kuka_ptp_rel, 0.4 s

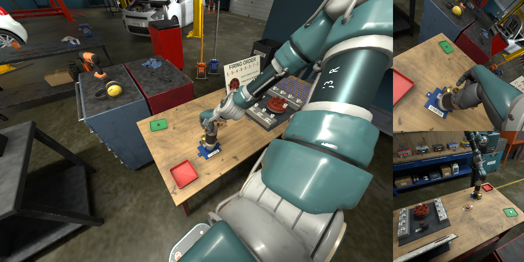R joints -22 132 -24 128 3 -17 126, 414 -348 1062, -1 1 -100, 100 -1 -1, 14, tips 15 26 125, 15 67 126, 6 44 74, -10 40 66, -21 39 59. Torso joints 835. Base. Head -38 50. Camera 113 -53 1552, 50 -39 -77, -62 -79 0

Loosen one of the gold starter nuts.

PTP_REL {A1 -10.55, A2 2.43, A3 18.77, A4 2.13, A5 41.91, A6 -30.49, A7 11.07}
SET_torso({t1 -0.9})
